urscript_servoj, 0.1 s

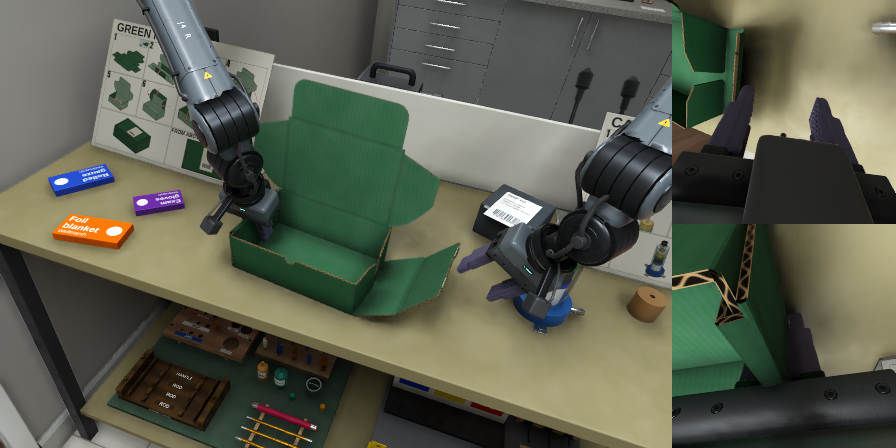R joints 69 33 -114 83 -62 5 -27, 364 -211 20, -34 7 -94, -20 -98 0, 14. L joints 79 35 -119 75 -51 34 -62, 449 190 97, -34 -44 -83, 18 83 -52, 56. Torso joints 591. Base. Camera 1032 44 599, -78 -13 -61, -23 97 8
servoj([1.2053, 0.5681, -1.9898, 1.4516, -1.0885, 0.0786, -0.4798]) # right
rq_move(218) # right
servoj([1.3831, 0.6116, -2.0747, 1.3127, -0.8842, 0.5891, -1.0907]) # left
rq_move(103) # left
set_torso([0.591])
set_base([0.000, 0.000, 0.0000])

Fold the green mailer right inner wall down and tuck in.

servoj([1.1840, 0.5507, -1.9951, 1.4198, -1.0826, 0.1014, -0.4899]) # right
rq_move(225) # right
servoj([1.3366, 0.5919, -2.0656, 1.2863, -0.8505, 0.5882, -1.0955]) # left
set_torso([0.590])
